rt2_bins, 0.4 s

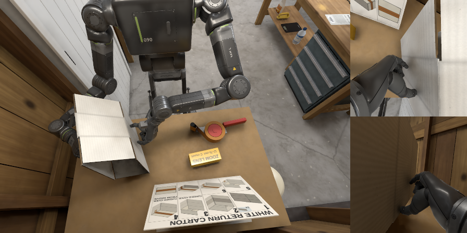R 458 -279 184, 22 84 -50, 67 25 70, 52, tips 12 2 124, 13 93 125, 6 44 74, -10 40 66, -22 39 59. L 390 -140 159, -21 -84 -50, -66 -26 71, 47, tips 11 -4 124, 14 -90 125, 6 -44 74, -10 -40 66, -22 -39 60. Base. Camera 677 61 874, -46 -2 -89, 5 100 -4

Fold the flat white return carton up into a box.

0 124 142 143 127 127 127 126 130 129 128 129 126 128 128 128 128 128 128 128 128 128 128 132 115 131 128 128 128 130 130 129 128 129 127 128 128 128 128 128 128 128 128 128 128 128 128 128
